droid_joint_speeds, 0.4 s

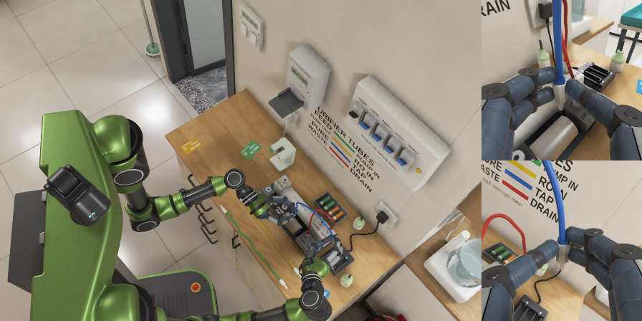R joints -1 17 100 63 -93 5, 661 -13 1141, 70 71 -10, 63 -55 55, 6, tips 0 -11 144, 12 11 147, -12 13 147. L joints 9 -9 114 67 -76 24, 573 138 1032, 91 -31 -27, -36 -92 -15, 7, tips 0 11 144, 12 -12 146, -12 -13 147. Torso joints 687. Base. Camera 317 -433 2511, 7 48 -87, 99 -16 -1

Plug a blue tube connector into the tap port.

[0.00, -0.17, -0.39, 0.35, 0.09, -0.07, 1.00, 0.000, 0.000, 0.000, 0.000, 0.000, 0.000, 0.000, 0.000, 0.000, 0.10, 0.60, -0.97, 0.35, -0.41, -0.60, 1.00, 0.000, 0.000, 0.000, 0.000, 0.000, 0.000, 0.000, 0.000, 0.000, 0.000, 0.000, 0.000, 0.000]
